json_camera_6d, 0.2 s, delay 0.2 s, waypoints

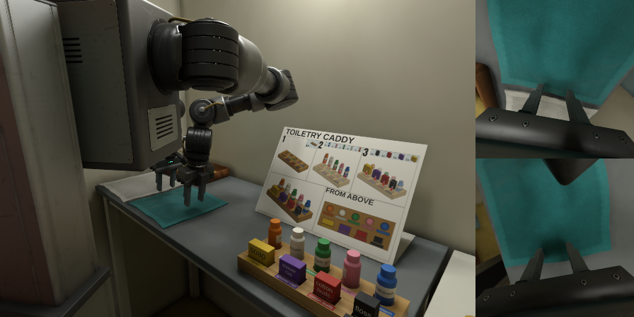R -142 133 923, -14 90 40, 70 -20 68, 44. L -265 99 1049, -14 91 40, -70 20 -69, 44. Camera 1219, -1 -96 -27
{"right": {"position": [-0.142, 0.133, 0.923], "rotation": [-0.696, -0.378, 0.611, 0.705, -0.198, 0.681], "gripper": 0.044}, "left": {"position": [-0.265, 0.099, 1.049], "rotation": [0.701, 0.373, -0.608, -0.700, 0.198, -0.686], "gripper": 0.044}}

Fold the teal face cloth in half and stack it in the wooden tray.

{"right": {"position": [-0.142, 0.160, 0.931], "rotation": [-0.696, -0.381, 0.609, 0.705, -0.200, 0.680], "gripper": 0.044}, "left": {"position": [-0.265, 0.128, 1.057], "rotation": [0.701, 0.376, -0.607, -0.701, 0.202, -0.684], "gripper": 0.044}}
